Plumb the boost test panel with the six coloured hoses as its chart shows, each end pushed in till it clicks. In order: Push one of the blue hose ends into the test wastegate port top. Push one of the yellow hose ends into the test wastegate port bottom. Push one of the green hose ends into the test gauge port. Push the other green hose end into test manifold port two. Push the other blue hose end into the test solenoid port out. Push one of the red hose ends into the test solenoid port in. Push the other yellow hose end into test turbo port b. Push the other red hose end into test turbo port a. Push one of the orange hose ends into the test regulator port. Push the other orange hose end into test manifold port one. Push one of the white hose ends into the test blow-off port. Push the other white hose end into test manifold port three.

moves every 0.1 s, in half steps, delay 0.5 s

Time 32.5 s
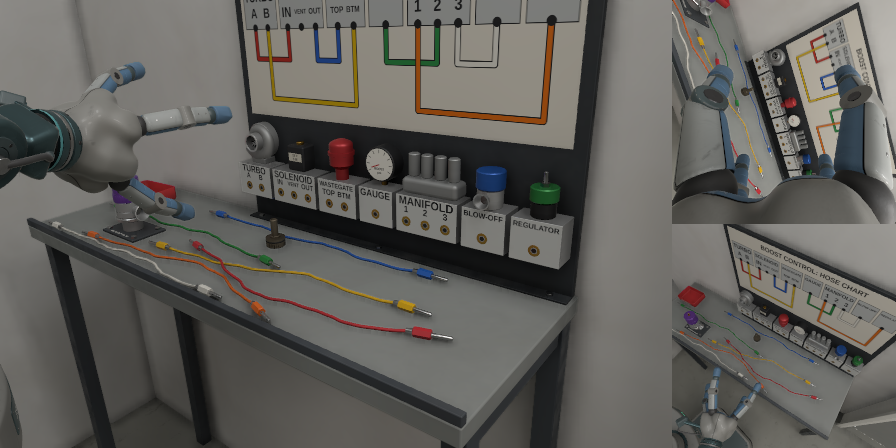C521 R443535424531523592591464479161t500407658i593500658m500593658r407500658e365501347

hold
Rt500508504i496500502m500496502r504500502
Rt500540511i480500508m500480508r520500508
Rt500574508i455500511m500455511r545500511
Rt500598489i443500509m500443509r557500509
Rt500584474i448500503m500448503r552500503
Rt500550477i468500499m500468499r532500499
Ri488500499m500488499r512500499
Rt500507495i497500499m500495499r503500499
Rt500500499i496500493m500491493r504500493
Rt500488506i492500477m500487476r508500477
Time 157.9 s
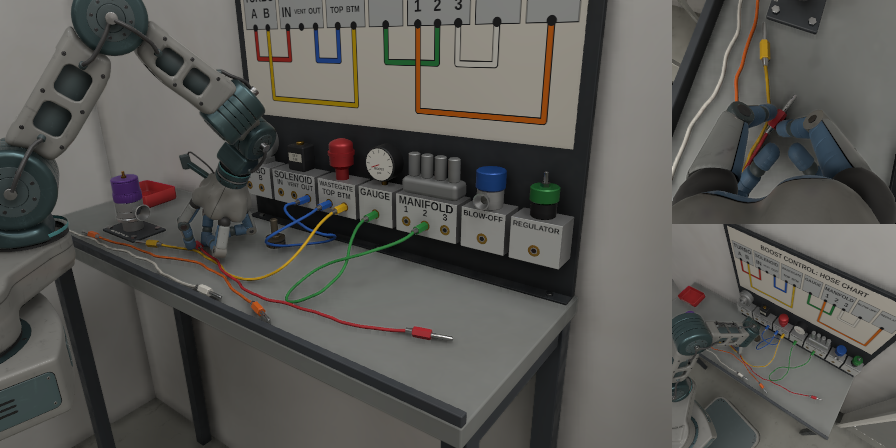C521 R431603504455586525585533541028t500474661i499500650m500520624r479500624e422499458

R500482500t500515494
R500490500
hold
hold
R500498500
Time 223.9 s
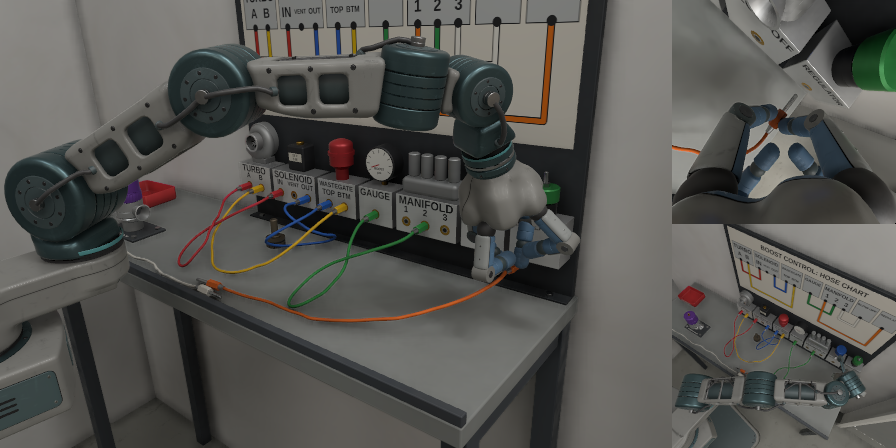C521 R558583424533592521570491429027t500475662i503500652m500520624r479500624e466519416

R508494511483494475500
R510496510489496482500
R510498508494500491500
R509500506497500496500e496510511
R506500509498500498500
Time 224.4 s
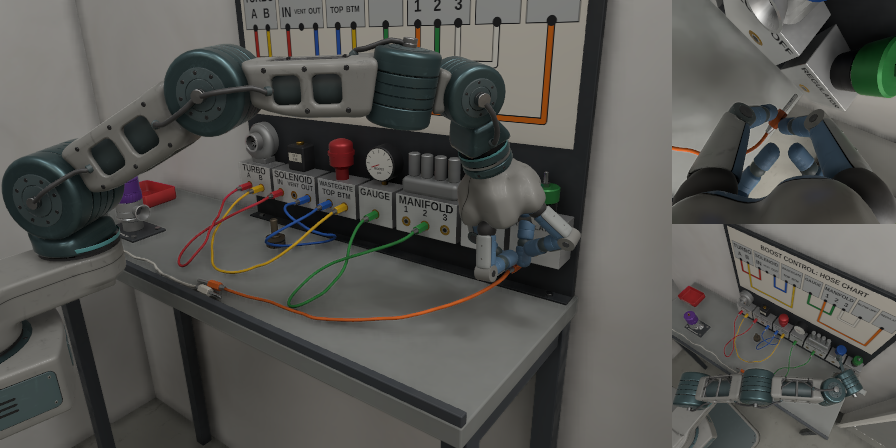C521 R559582425538591518571484431027t500475662i503500652m500520624r479500624e465519418

hold
R502500502
hold
hold
hold
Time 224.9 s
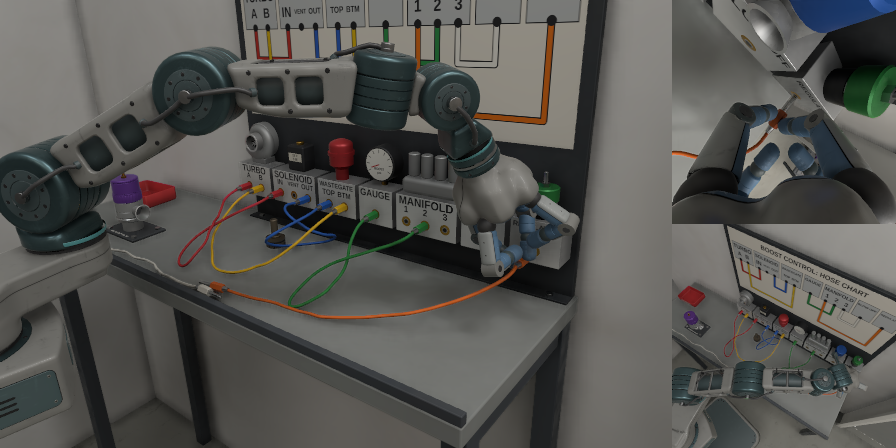C521 R561581427548587513570471435027t500475662i503500652m500520624r479500624e459520425

R503500504
R505500507504498497500
R508500509509496492500
R507500507512494490500
R508500511514494487500
R510500510512494488500
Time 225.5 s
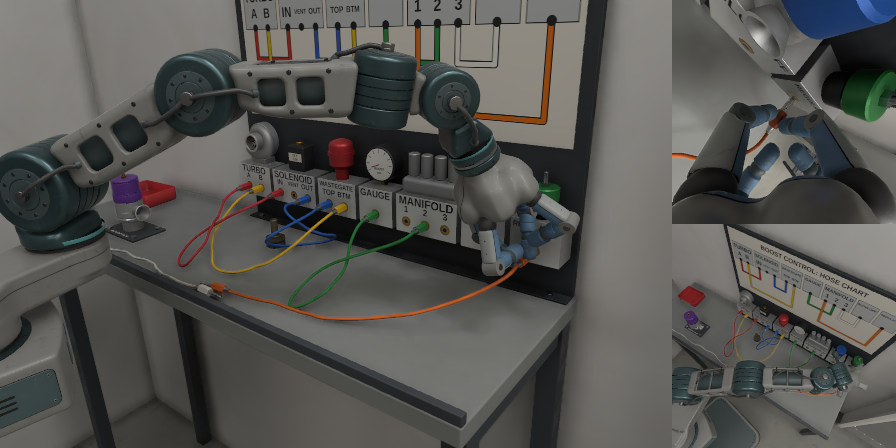C521 R562581428548587513570471435027t500475662i503500652m500520624r479500624e459521426

hold
R503498504504500497500
R503498504
hold
Rt500496499
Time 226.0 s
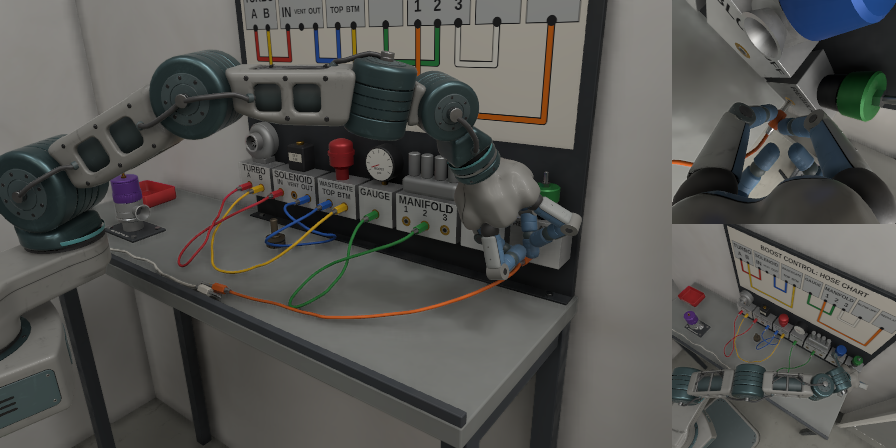C521 R563582429553582520570471435027t500475662i502500652m500520624r479500624e459521423

hold
Rt500496499
Rt500496499
Rt500494500
Rt500494500
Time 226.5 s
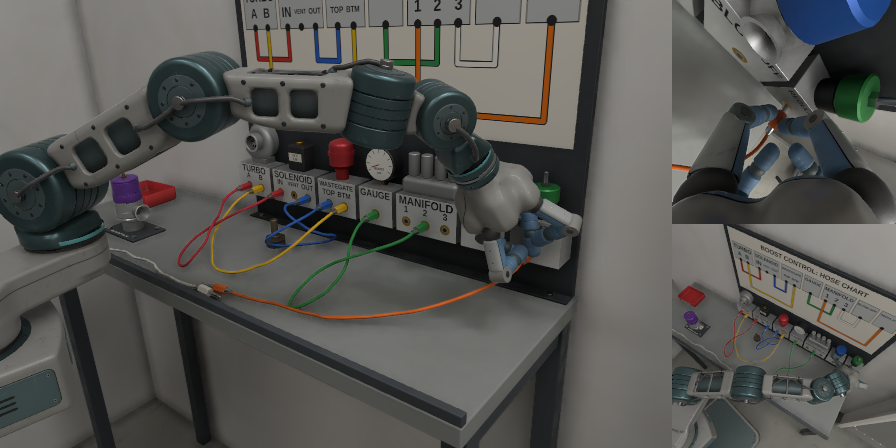C521 R564582430555580524570471435027t500475662i502500652m500520624r479500624e458522422

Rt500498499
Rt500502498
Rt500503498
Rt500503498
hold
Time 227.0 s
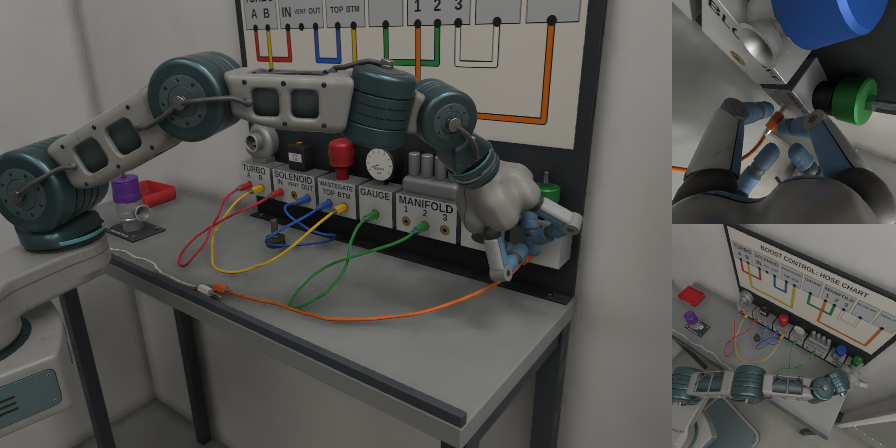C521 R564581431555580524570471435034t500467660i501500651m500520624r479500624e458522422

hold
R499500496500498500500
R497502494498498502500
R492504489496496503500
R488504488494494503500
R485506484495494505500
R485506484495496505500i501500500
R488506490496496503500
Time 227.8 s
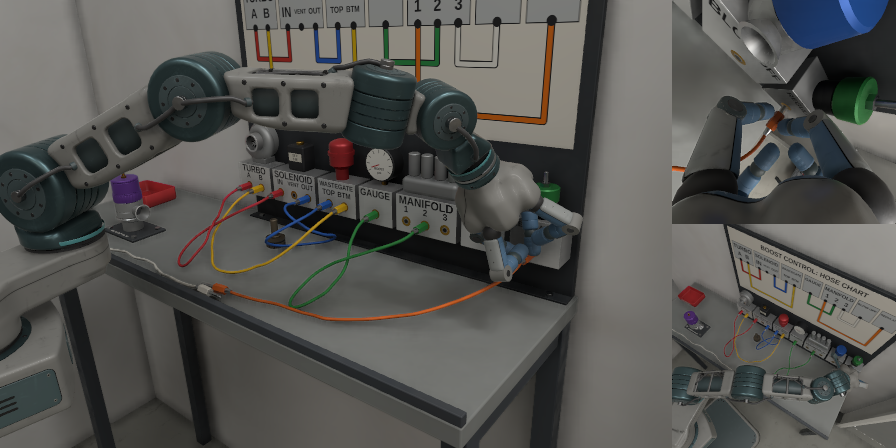C521 R564581430555580524570471435032t500470658i501500651m500520624r479500624e458522422

R491502497498496502500
Ri499500500
R500502498
Ri498500500
Ri498500500
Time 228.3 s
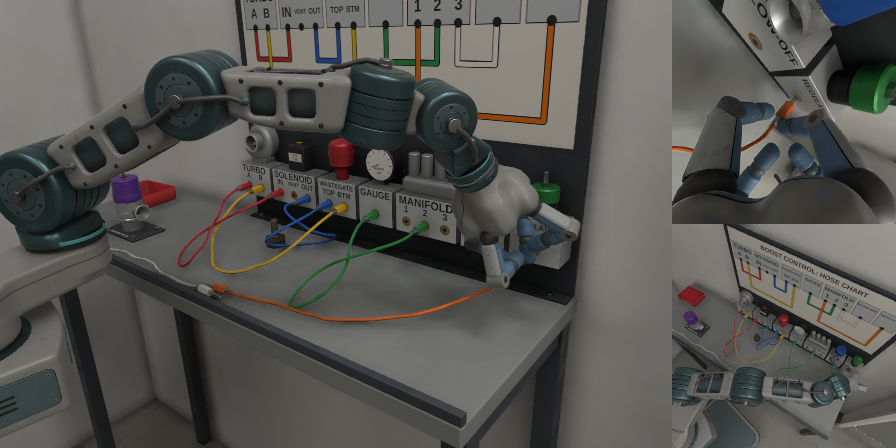C521 R561583426551583523574471439032t500470658i501500652m500520624r479500624e458521420

Rt500511500i499500500
Rt500509503i501500500
Rt500509502
Rt500511500i502500500
Rt500512499i503500500
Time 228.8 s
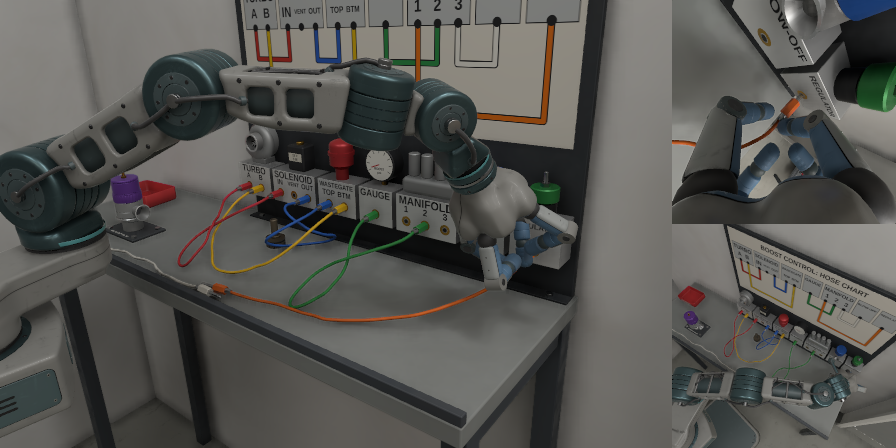C521 R560583426550583523575471441032t500470658i501500652m500520624r479500624e458521420

Rt500512499i503500501
Rt500515497i504500502
Rt500521492i504500503
Rt500527486i504500504
Rt500526486i502500503
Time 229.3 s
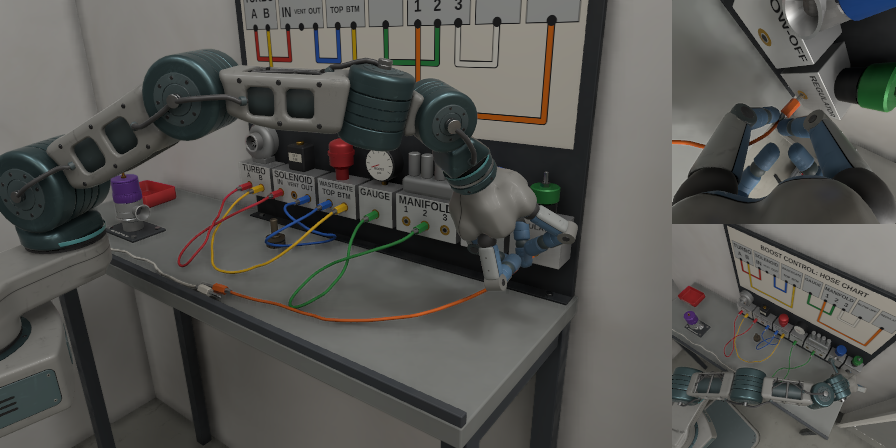C521 R560583426550583523575471441022t500480661i501500651m500520624r479500624e458521420

hold
Rt500510494i500500501
Rt500511493i501500501
Rt500513492
R503498504t500519490i503500502
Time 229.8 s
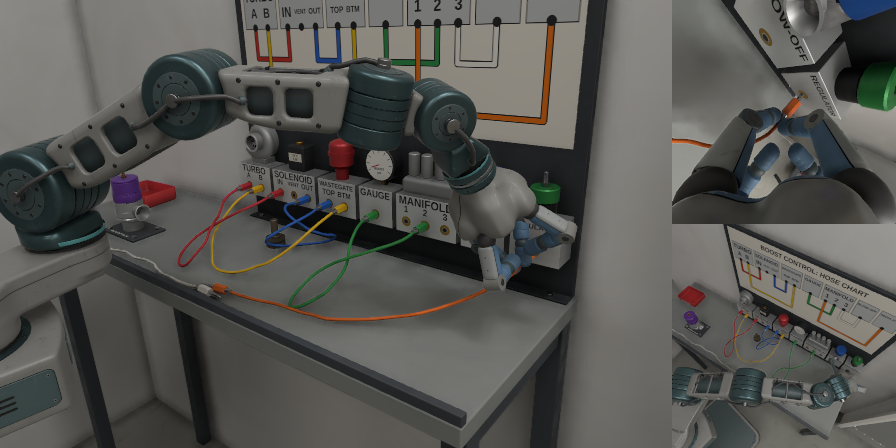C521 R560583426550583523575471441020t500482663i501500651m500520624r479500624e458521420

R505496505t500525486i504500503
R508496511t500526485i505500504
R511496516
R516498520500500498500t500512495i502500501
R519498525t500520491i505500503
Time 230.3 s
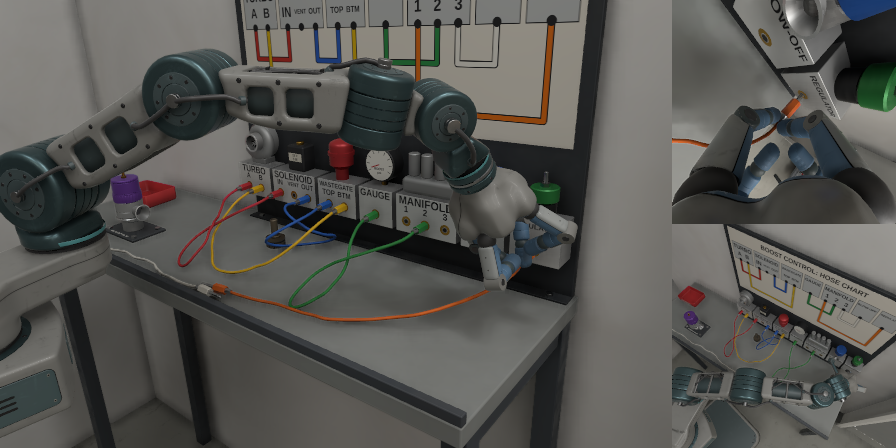C521 R560583426550583523575471441021t500481661i500500651m500520624r479500624e458521420

R522498531t500522490i507500504
R522498531t500524488i513500508
R521500527t500526486i515500508
R521498525t500526485i515500509
R521498527
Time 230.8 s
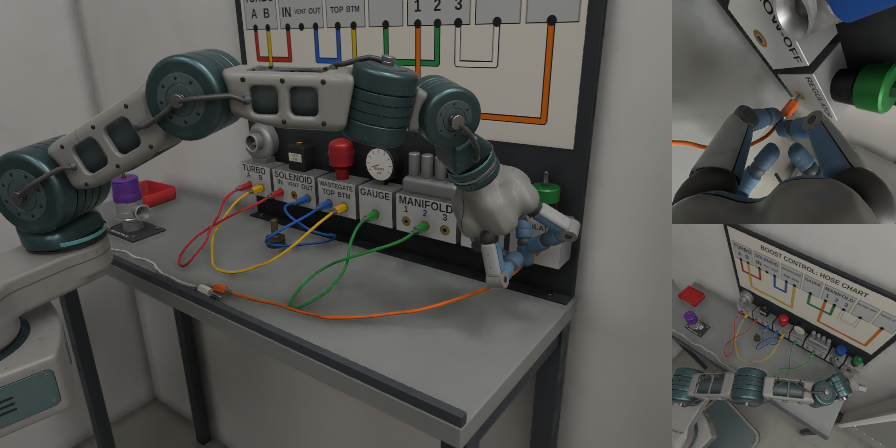C521 R561583427550584522575471440021t500481661i497500649m500520624r479500624e459521420

hold
R516498520
R511498514
R506498509
R501498504e492504501
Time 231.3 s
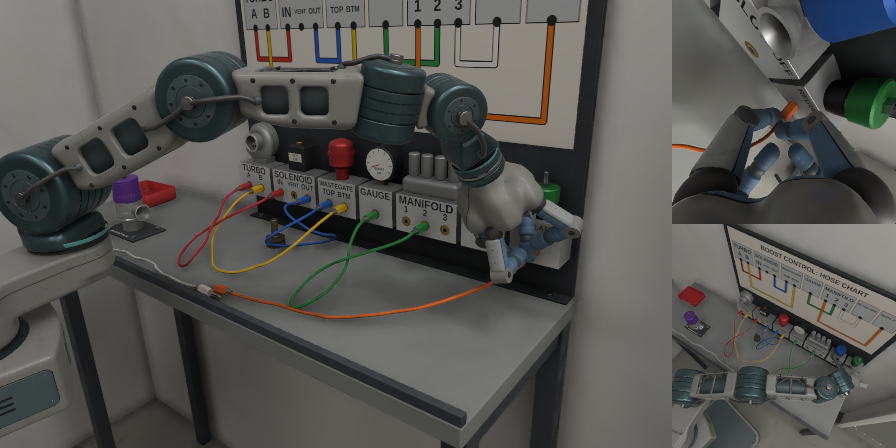C521 R563583429549585522575472441020t500481661i496500647m500520624r479500624e461522421

R498498498
R497498496
R498498498
hold
R498498498
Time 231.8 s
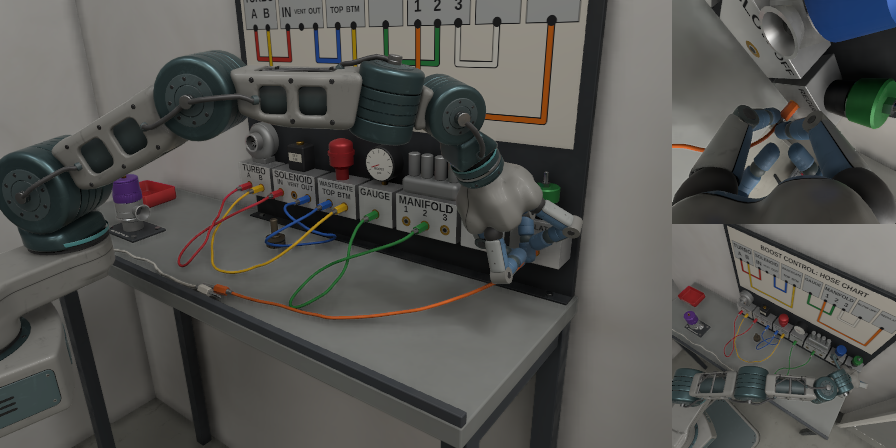C521 R562583429550584522575471441020t500481661i497500648m500520624r479500624e461521421

hold
Rt500496499i503500502
Rt500491498i504500503
R500498500t500491498i505500505
Rt500491497
Rt500485500i501500501
Rt500489501i498500498
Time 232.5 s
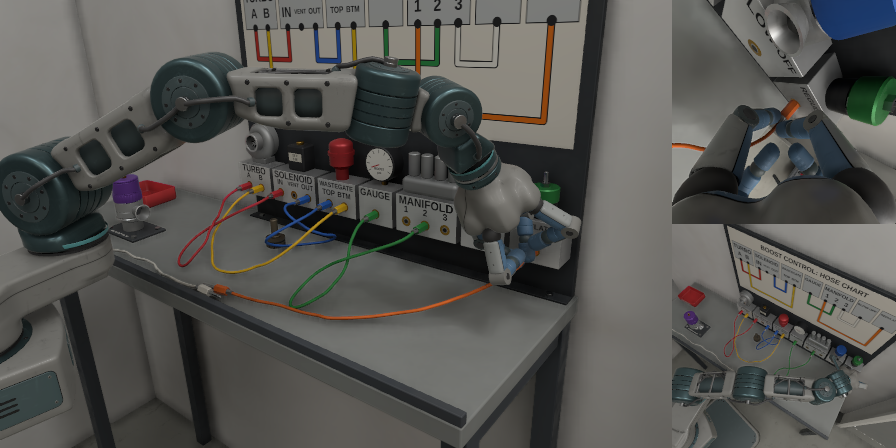C521 R562583429550583523575471441020t500481661i499500649m500520624r479500624e459522421

Rt500494502i496500496
Ri495500495
Ri495500495
Rt500502500i499500500
Rt500504499i502500503
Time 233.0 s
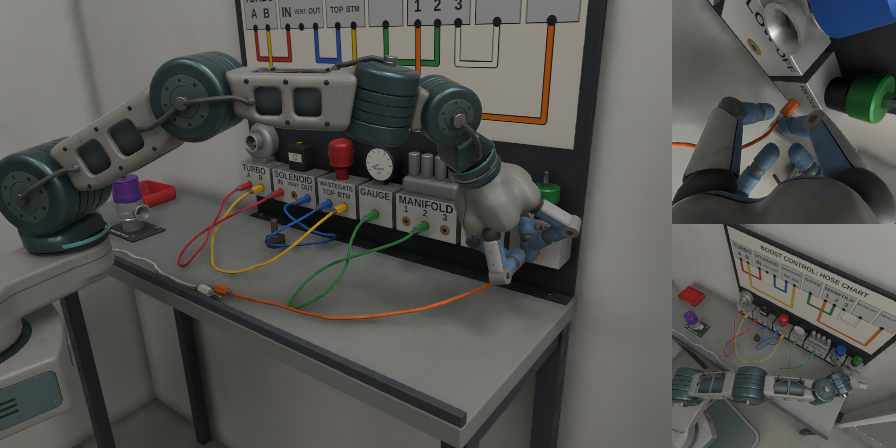C521 R562582428551583523575471441033t500468658i503500653m500520624r479500624e459521421

Ri504500504
Rt500503498
R498498498t500502499
R495492495
R488484492
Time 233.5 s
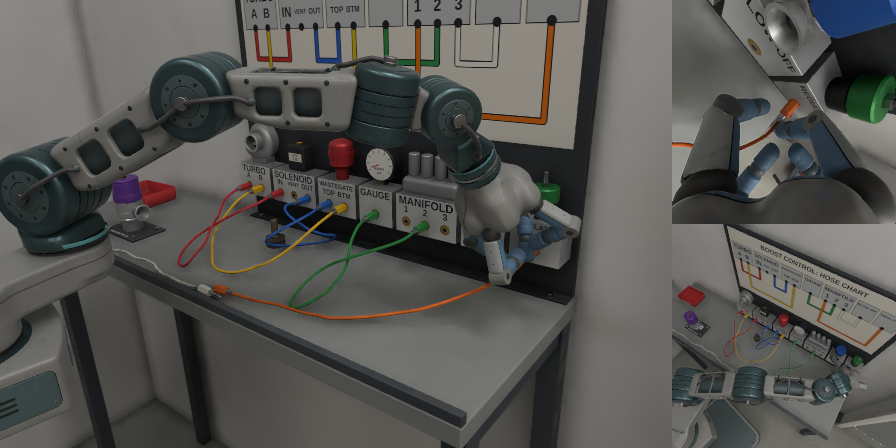C521 R562582428551583523575471441039t500462660i497500648m500520624r479500624e459522421

R472474489500498502500
R451468488499492504500
R432472496497482509500
R422478506496472513500
R417486513497466515500
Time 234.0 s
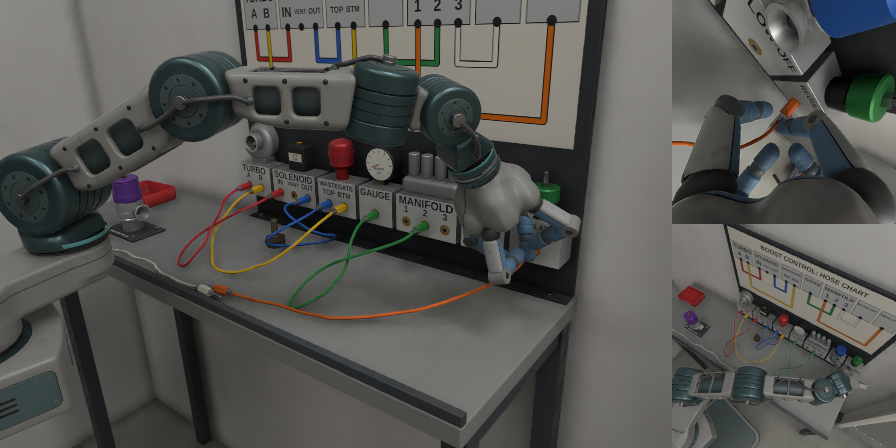C521 R562582428551583523575471441035t500467658i501500651m500520624r479500624e459521421

R416492517497466515500
R414496520497464517500e482484493
R415498523497464517500
R417500525497464517500
R416500529497464517500
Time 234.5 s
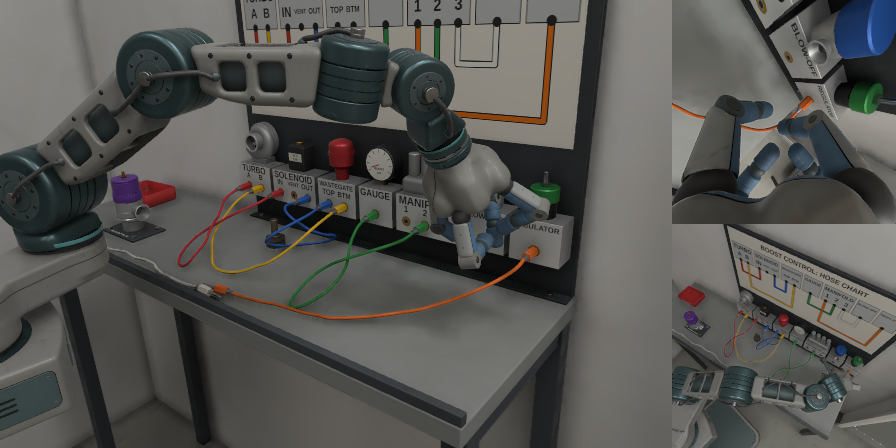C521 R550576427545585526581473448034t500467658i501500651m500520624r479500624e451513420

R416502529495464517500
R418504529495464517500
R418506529497464517500
R418510531497464517500
R418510531497466517500
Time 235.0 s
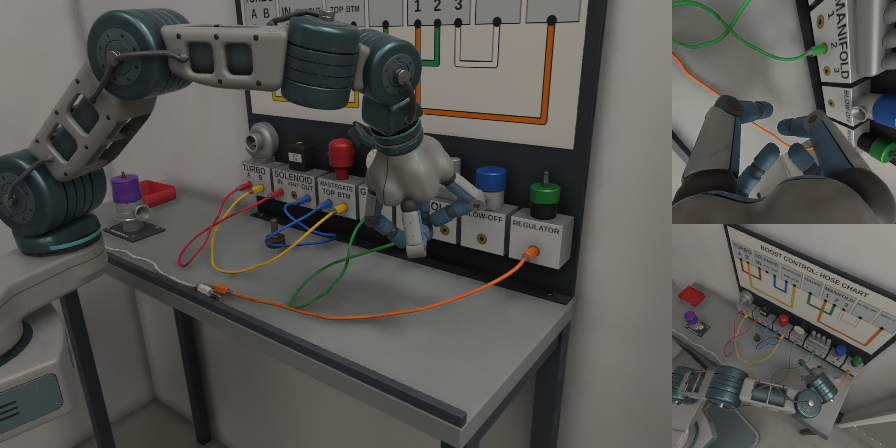C521 R525574432522591534597484480034t500467658i501500651m500520624r479500624e445508419

R417512533495466517500e491500520
R419514533495464517500e490502522
R421516533495464517500e485492527
R421518533497464517500
R421520535497466517500
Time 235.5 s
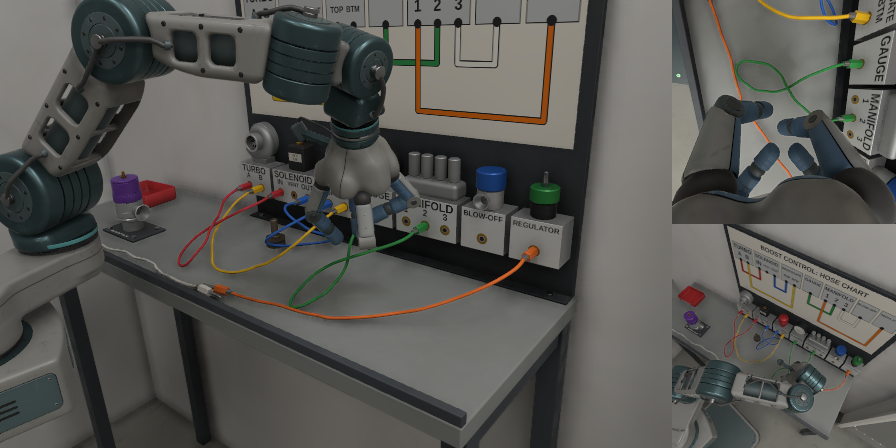C521 R502575440499594534599497512034t500467658i501500651m500520624r479500624e440504423

R421524535495466517500
R423526534495464515500
R426532532497464515500
R432538530497466515500
R448542526495468515500
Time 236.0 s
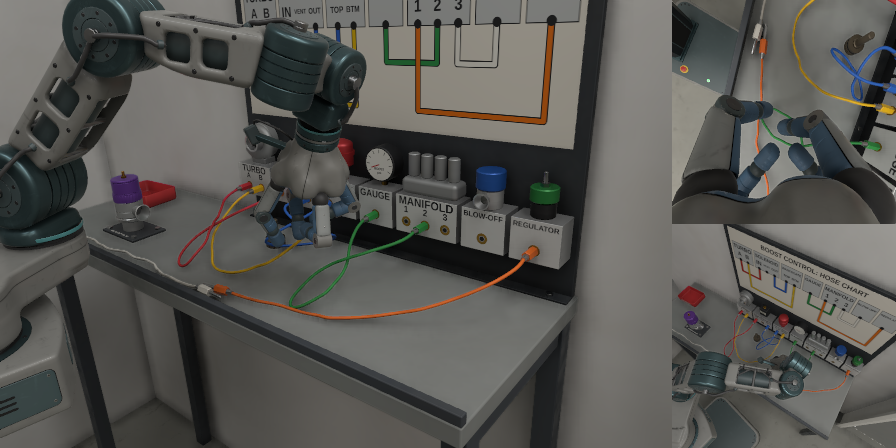C521 R480578448475593526590512542034t500467658i501500651m500520624r479500624e435503429

R463542519496470513500
R479534510497480509500
R492524503499492504500
hold
R500504500
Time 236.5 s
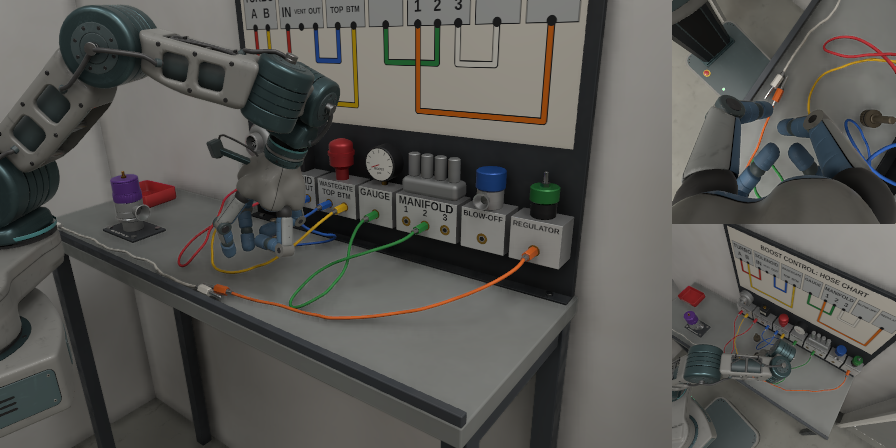C521 R460586456457589512569525567034t500467658i501500651m500520624r479500624e429508437

R500500500
hold
hold
R495504505500494500500
R487512508500488500500
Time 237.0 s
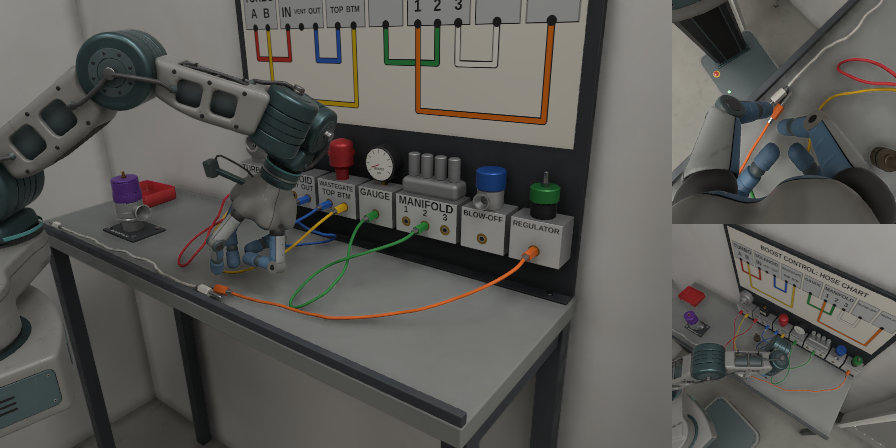C521 R454594459449586503556531577034t500467658i501500651m500520624r479500624e431514441

R484522511500484500500
R487528508500482500500
R491528506500482500500
R496524503500486500500
R498516500500492500500
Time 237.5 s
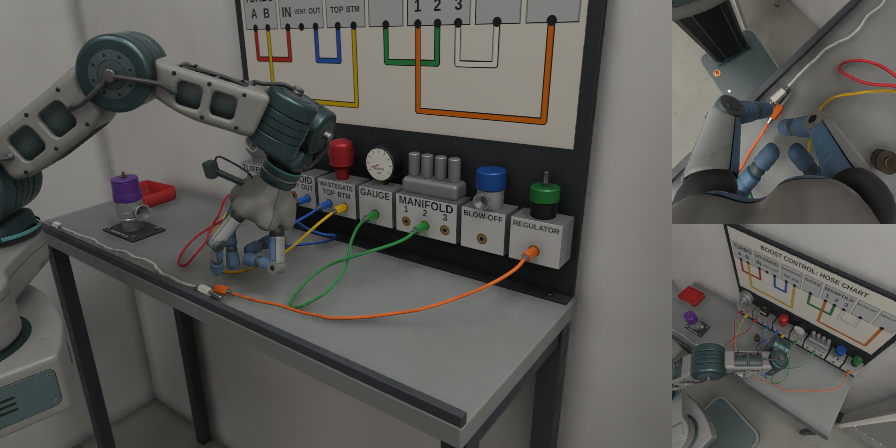C521 R454594459449586502556531577034t500467658i501500651m500520624r479500624e430515441

R502510500
R505504505
R510502510
R513500516
R515500516t500501499
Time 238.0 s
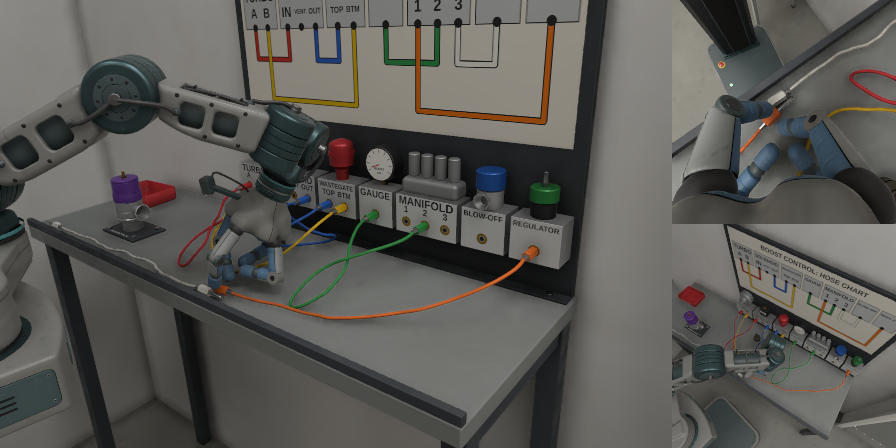C521 R451601461449586494543531585034t500467658i501500651m500520624r479500624e429522444

R513502514t500502499
R508502511t500502499
R500496502t500503499
R493492493
R490490490
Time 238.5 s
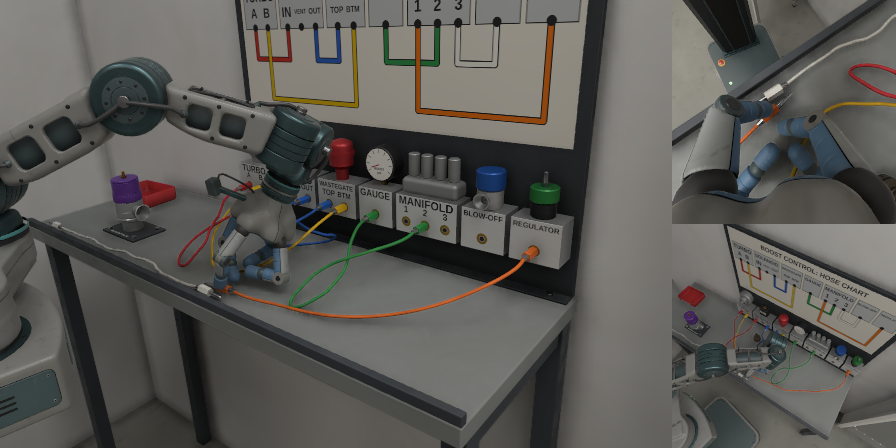C521 R453602463449586494542531585035t500467658i501500651m500520624r479500624e430524445

R492492491t500499501
R497496494
Rt500498501
hold
hold
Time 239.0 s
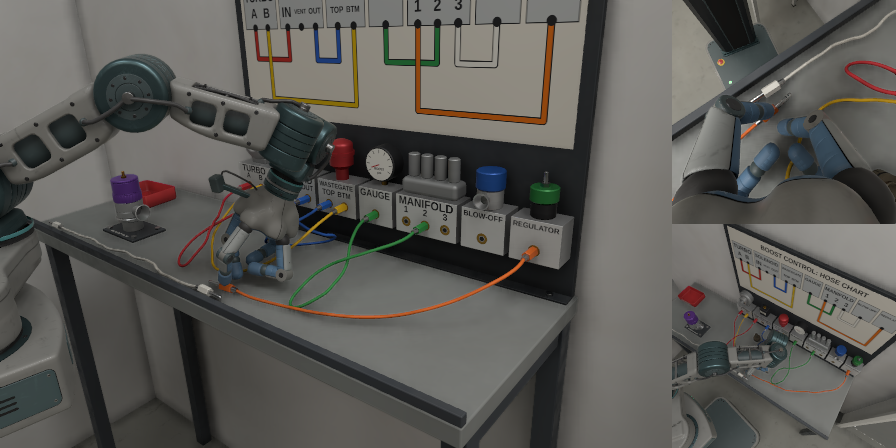C521 R453601464449586494542531585032t500469657i501500651m500520624r479500624e431523446

R502492498
R504484497500504500500
R508474490500506500500
R517470483498506500500
R524480477498506500500
R524496477500506500500
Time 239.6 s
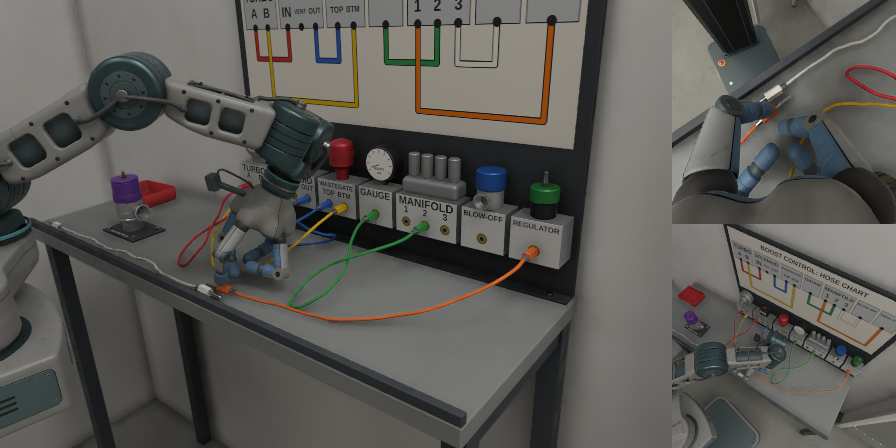C521 R453600463449586494542531585034t500468658i501500651m500520624r479500624e430522445

R517508483
R507512493
hold
R500504500
hold
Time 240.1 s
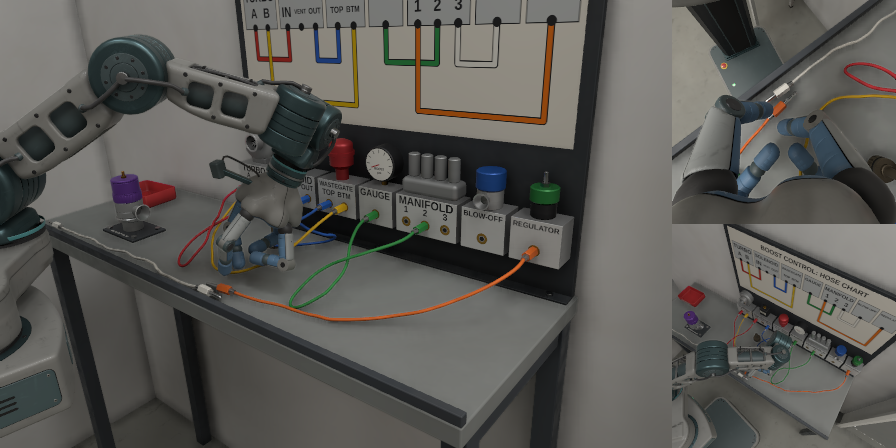C521 R457595459449586496547531583034t500468658i501500651m500520624r479500624e433516444

hold
hold
R493500505500504500500
R488502510500508500500
R480506514500512500500
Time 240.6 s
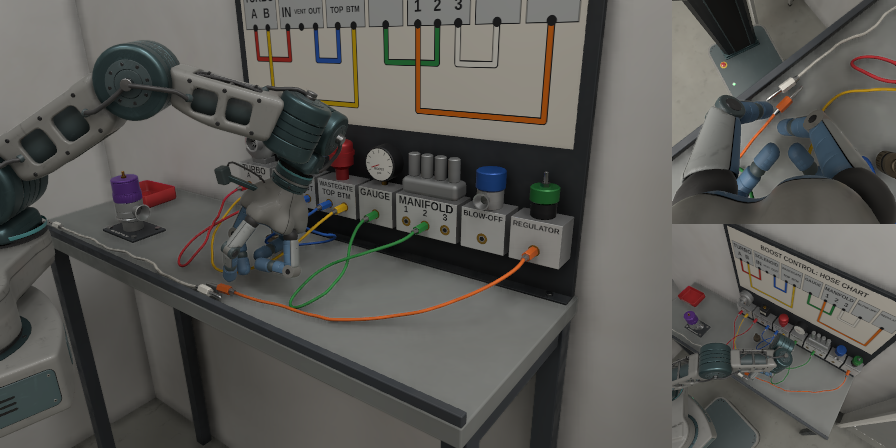C521 R458596457449586497547531582034t500468658i501500651m500520624r479500624e434518442

R479512516500516500500
R484516513500514500500
R493518505500512500500
R498514500
R500508500
R503506504
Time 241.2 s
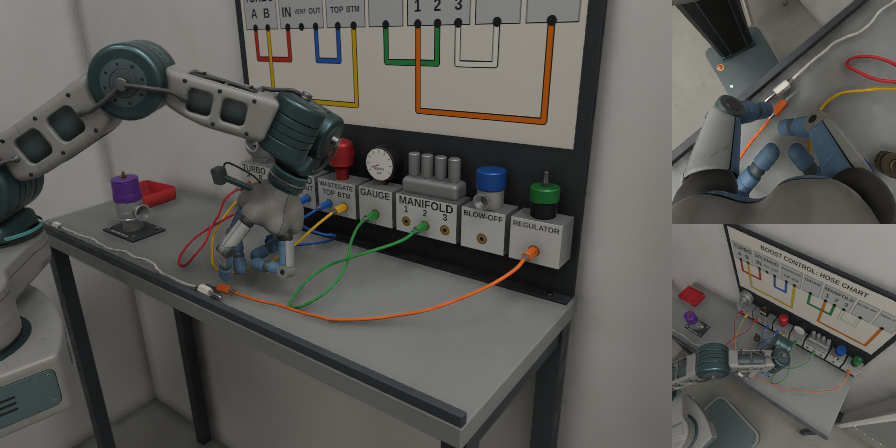C521 R456597459449586499552531580034t500468658i501500651m500520624r479500624e432518442

R505508507
R508510511
R510512510
R510510508
R507510507t500505499
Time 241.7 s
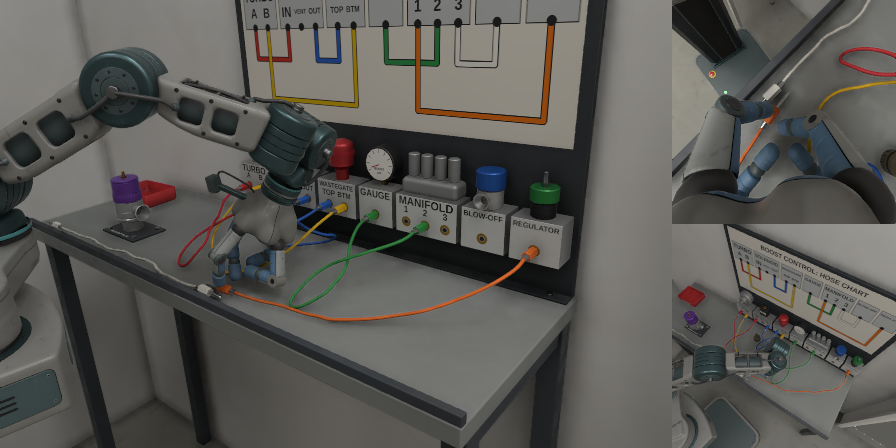C521 R454601461449586504558531575034t500468658i501500651m500520624r479500624e430520442

R505510505t500509498
Rt500513497
hold
hold
Rt500510498
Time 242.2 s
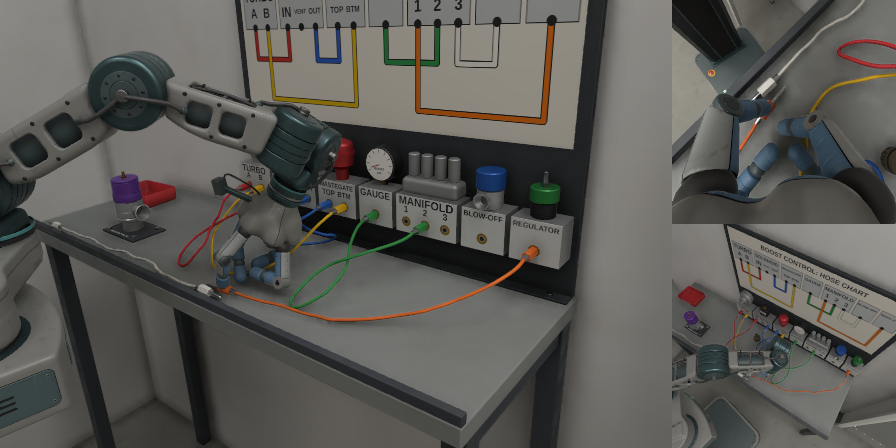C521 R455602463449586503558532575038t500463658i501500651m500520624r479500624e432521443

Rt500511497
hold
hold
hold
Rt500509498
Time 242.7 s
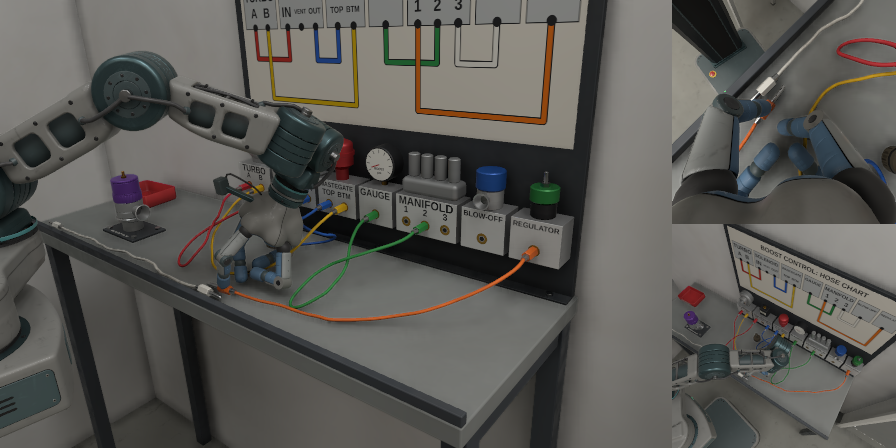C521 R455603463448586502558533575038t500464658i501500651m500520624r479500624e433522443

hold
hold
hold
hold
hold
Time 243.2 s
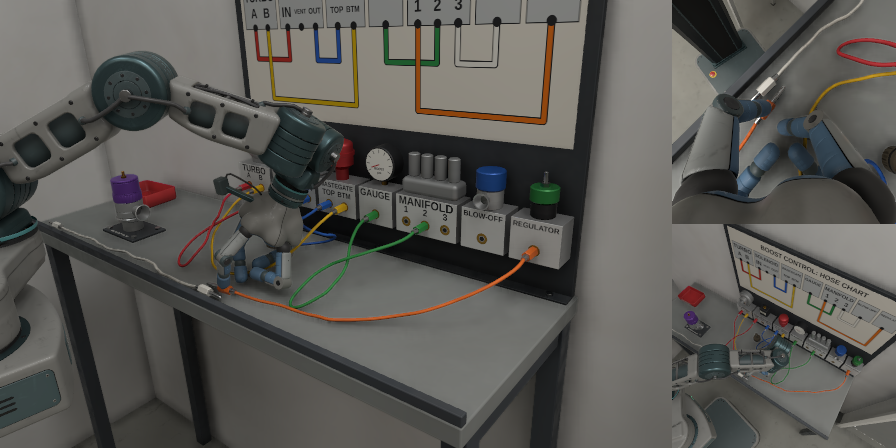C521 R455603463448586502558533575038t500464658i501500651m500520624r479500624e433522443

R503506506
R503504506
R503504504
hold
Rt500508498
Rt500508498
hold
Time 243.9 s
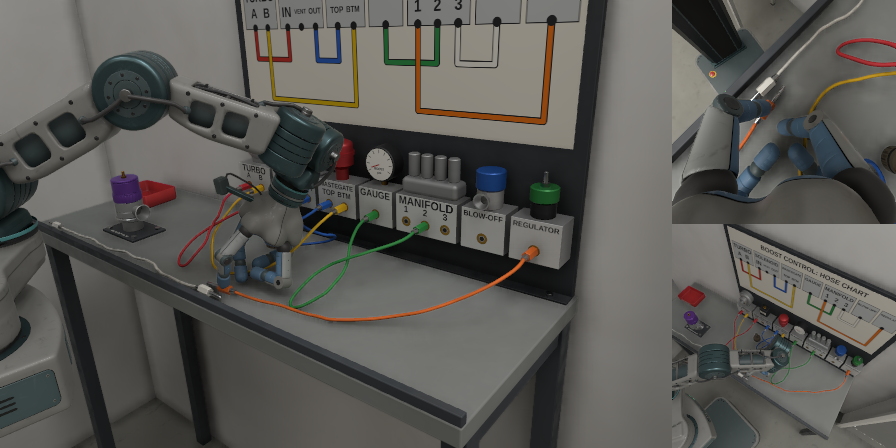C521 R455602463449586502558533575037t500464658i501500651m500520624r479500624e433521443

Rt500508498
hold
Rt500506501
Rt500505502
hold
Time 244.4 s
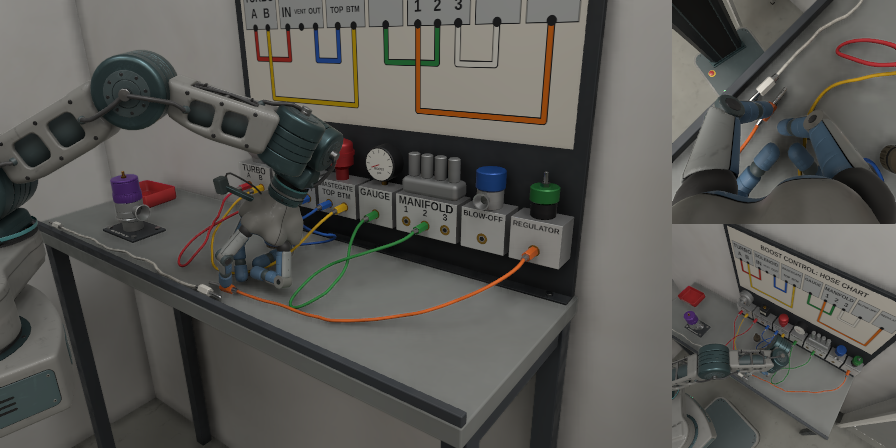C521 R456602463449586503558532575033t500468657i501500651m500520624r479500624e433521443

R501508504
hold
hold
hold
hold
hold
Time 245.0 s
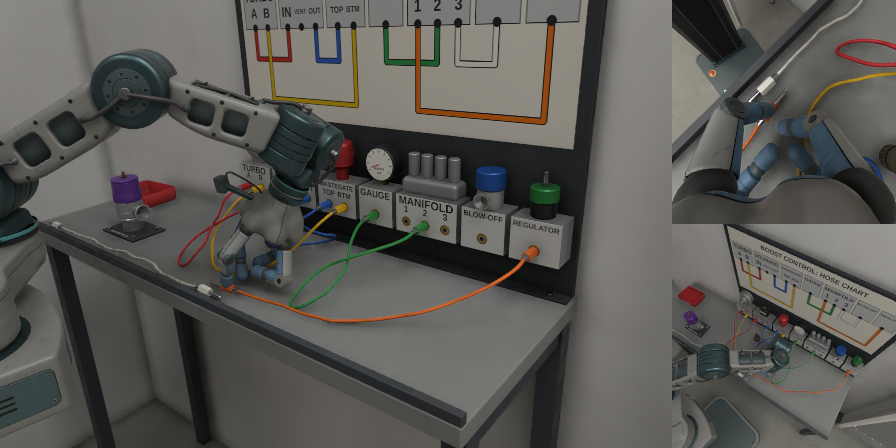C521 R456602463449586502558532575032t500469660i501500651m500520624r479500624e433521443

hold
R501506504
R501504504
hold
hold
hold
Rt500505501
hold
Rt500505501
R499506504
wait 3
